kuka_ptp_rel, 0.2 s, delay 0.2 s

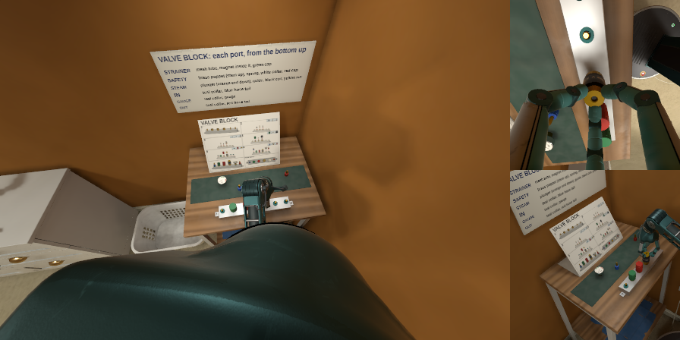R joints -24 -2 117 -22 -82 -149, 400 101 104, -1 0 -100, -98 18 1, 21, tips 0 -19 151, 16 9 151, -16 9 151. Torso joints 812. Base. Head 20 57. Camera 96 23 844, 51 18 -84, 34 -94 0

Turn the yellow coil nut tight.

PTP_REL {A1 -0.44, A2 4.52, A3 -5.86, A4 -5.55, A5 -12.73, A6 17.67}
GRIP(8.0)
SET_thumb({thumb_x 0.0, thumb_y -12.9, thumb_z 5.8})
SET_index({index_x 16.0, index_y 9.0, index_z 8.0})
SET_middle({middle_x -17.1, middle_y 9.0, middle_z 9.0})
